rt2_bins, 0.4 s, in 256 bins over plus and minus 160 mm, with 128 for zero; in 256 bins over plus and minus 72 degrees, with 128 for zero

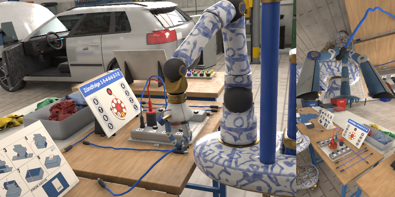R 197 293 1033, -1 0 -100, 69 -72 -1, 8, tips 0 -26 144, 4 1 147, -5 1 147. Base. Camera -133 1185 1496, 42 -86 -30, -91 -41 -9

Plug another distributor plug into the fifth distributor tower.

0 128 128 128 128 128 128 204 128 128 128 128 128 128 128 128 128 120 91 128
